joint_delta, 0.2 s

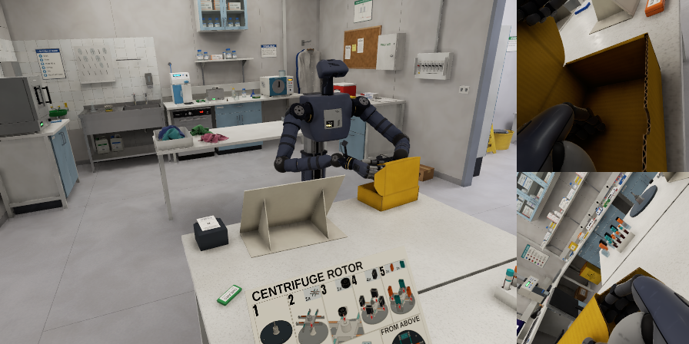R joints 30 32 -42 103 9 -23 131, 624 -45 216, 38 93 0, 91 -37 -16, 31, tips 21 24 124, 21 71 125, 4 68 125, -13 71 122, -28 74 110. L joints 46 29 -59 86 59 -55 -5, 565 60 16, -4 -5 -100, -64 77 -1, 82, tips 14 2 125, 21 -92 126, 3 -98 124, -13 -96 121, -28 -96 107. Torso joints 723. Base. Camera 1778 -1068 726, -89 31 -34, 34 94 -5

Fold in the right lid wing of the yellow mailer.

R464472530462417587458502t494500500i500500500m500503501r500500500l500500500 L494496496484508506487486t501495501i500499500m501503501r500500500l500499499 B500500500
